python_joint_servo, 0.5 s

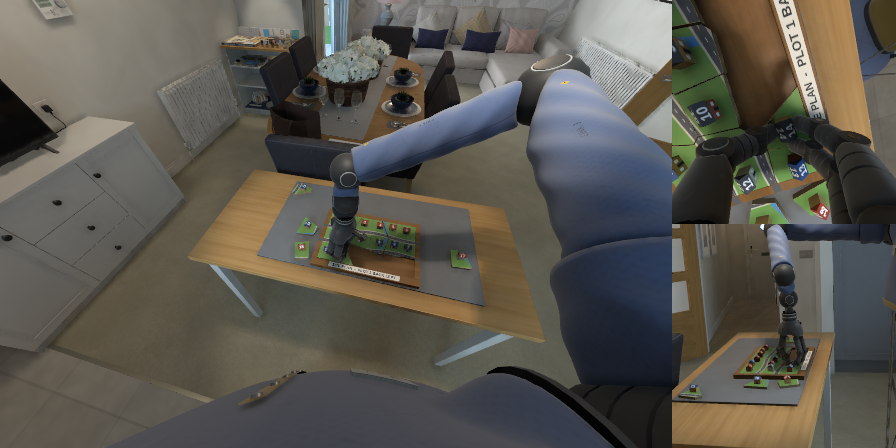R joints 95 23 -117 118 -64 -7 41, 590 -35 50, -1 2 -100, -78 62 2, 14, tips 0 -19 176, 15 19 178, -15 16 177. Torso joints 775. Base. Camera 134 -6 765, 64 -1 -77, -2 -100 0
arm.servo_j([1.663, 0.404, -2.050, 2.061, -1.122, -0.123, 0.708])
arm.gripper.move(0.014)
arm.move_thumb(0.000, -0.019, 0.176)
arm.move_index(0.015, 0.019, 0.178)
arm.move_middle(-0.015, 0.016, 0.177)
torso.move(0.775)
base.move(0.000, 0.000, 0.000)

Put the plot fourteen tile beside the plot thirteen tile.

arm.servo_j([1.666, 0.404, -2.049, 2.063, -1.124, -0.121, 0.711])
arm.gripper.move(0.022)
arm.move_thumb(0.000, -0.024, 0.176)
arm.move_index(0.015, 0.024, 0.178)
arm.move_middle(-0.015, 0.021, 0.177)
